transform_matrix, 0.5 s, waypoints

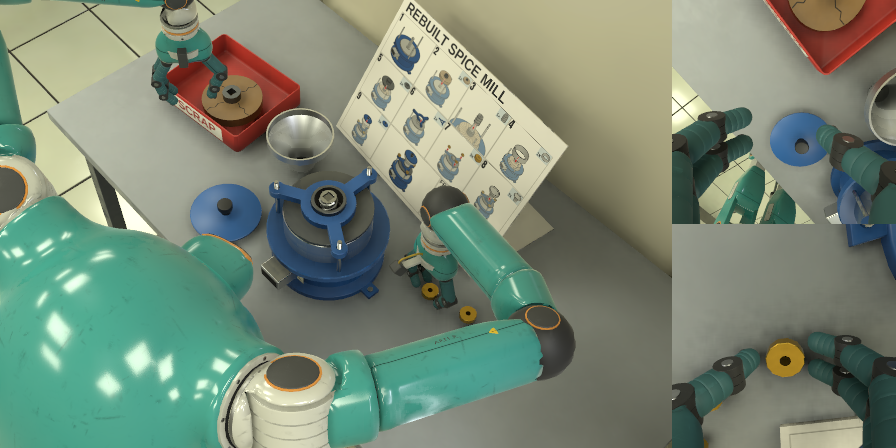R 462 -180 18, -1 0 -100, 42 91 0, 36, tips 0 -27 145, 12 26 147, -12 26 146. L 440 318 203, 0 1 -100, 66 -76 0, 49, tips 0 34 145, 12 -32 147, -12 -32 146. Base. Camera -293 -529 1382, 46 34 -82, 60 -80 1
right matrix: -0.908 0.418 -0.006 0.462 0.418 0.908 0.000 -0.180 0.005 -0.003 -1.000 0.018; gripper: 0.036; thumb: 0.000 -0.027 0.145; index: 0.012 0.026 0.147; middle: -0.012 0.026 0.146
left matrix: 0.755 0.655 0.005 0.440 0.655 -0.755 0.005 0.318 0.007 -0.001 -1.000 0.203; gripper: 0.049; thumb: 0.000 0.034 0.145; index: 0.012 -0.032 0.147; middle: -0.012 -0.032 0.146
base: 0.000 0.000 0.000

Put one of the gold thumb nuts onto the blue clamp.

right matrix: -0.908 0.419 -0.006 0.462 0.419 0.908 -0.001 -0.180 0.005 -0.003 -1.000 0.018; gripper: 0.021; thumb: 0.000 -0.020 0.145; index: 0.012 0.017 0.147; middle: -0.012 0.017 0.146
left matrix: 0.763 0.647 0.002 0.440 0.647 -0.763 0.008 0.319 0.007 -0.005 -1.000 0.203; index: 0.012 -0.032 0.146
